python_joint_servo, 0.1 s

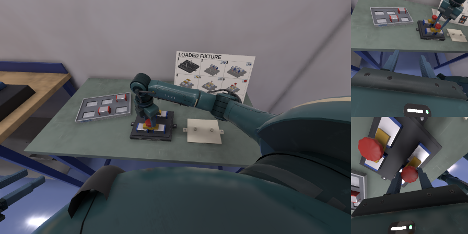R joints 55 21 -62 86 -123 100 124, 487 -90 95, 0 1 -100, -94 -35 0, 42. L joints -37 49 32 136 -96 53 -30, 359 278 201, 61 -56 -56, -67 -74 0, 54. Torso joints 486. Base. Head -26 50. Camera 99 -34 570, 58 -28 -76, -44 -90 0
right.servo_j([0.966, 0.361, -1.074, 1.501, -2.154, 1.745, 2.158])
right.gripper.move(0.042)
left.servo_j([-0.642, 0.858, 0.550, 2.371, -1.676, 0.925, -0.518])
left.gripper.move(0.054)
torso.move(0.486)
base.move(0.000, 0.000, 0.000)
head.move(-0.457, 0.869)

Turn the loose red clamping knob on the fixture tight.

right.servo_j([0.965, 0.361, -1.075, 1.505, -2.154, 1.746, 2.160])
right.gripper.move(0.031)
left.servo_j([-0.643, 0.857, 0.552, 2.371, -1.676, 0.926, -0.519])
head.move(-0.456, 0.869)
